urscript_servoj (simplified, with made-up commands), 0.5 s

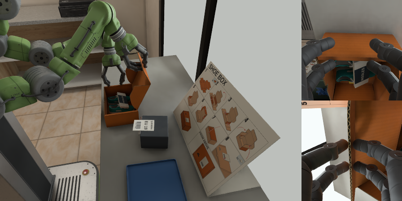R joints -37 2 68 58 117 126 -15, 562 65 250, 51 -1 -86, -86 0 -51, 5, tips 18 -12 144, 18 9 144, -18 9 144, -18 -11 144. L joints 13 -34 83 56 142 138 -61, 432 216 85, 0 -25 -97, 100 0 0, 48, tips 18 32 147, 18 -32 147, -18 -32 147, -18 31 147. Torso joints 719. Base. Camera 467 -672 658, 13 76 -63, 98 -19 -2
right: servoj([-0.6423, 0.0279, 1.1844, 1.0040, 2.0419, 2.1986, -0.2658])
right: rq_move(245)
right: set_thumb([0.018, -0.012, 0.144])
right: set_index([0.018, 0.009, 0.144])
right: set_middle([-0.018, 0.009, 0.144])
right: set_ring([-0.018, -0.011, 0.144])
left: servoj([0.2258, -0.5967, 1.4532, 0.9833, 2.4806, 2.4140, -1.0689])
left: rq_move(159)
left: set_thumb([0.018, 0.032, 0.147])
left: set_index([0.018, -0.032, 0.147])
left: set_middle([-0.018, -0.032, 0.147])
left: set_ring([-0.018, 0.031, 0.147])
set_torso([0.719])
set_base([0.000, 0.000, 0.0000])

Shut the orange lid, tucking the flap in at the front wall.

right: servoj([-0.5901, 0.2391, 1.3311, 0.6485, 1.9297, 2.5526, -0.5257])
right: rq_move(173)
right: set_thumb([0.018, -0.028, 0.146])
right: set_index([0.018, 0.028, 0.146])
right: set_middle([-0.018, 0.028, 0.146])
right: set_ring([-0.018, -0.029, 0.146])
left: servoj([0.2231, -0.6034, 1.4391, 0.9977, 2.4889, 2.3938, -1.0560])
left: set_thumb([0.018, 0.031, 0.147])
left: set_index([0.018, -0.031, 0.147])
left: set_middle([-0.018, -0.033, 0.148])
set_base([0.000, 0.000, 0.0001])
